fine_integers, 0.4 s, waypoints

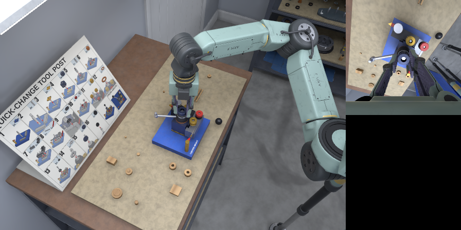R 671 17 147, 0 0 -100, -89 -46 0, 27. Base. Camera 421 551 906, 28 -53 -80, -87 -48 1
67112,1668,14737,26805,-16381,-34,2708,0,0,0

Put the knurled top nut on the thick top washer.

67136,1624,14684,24143,-20133,-42,4235,-33,-7,-2
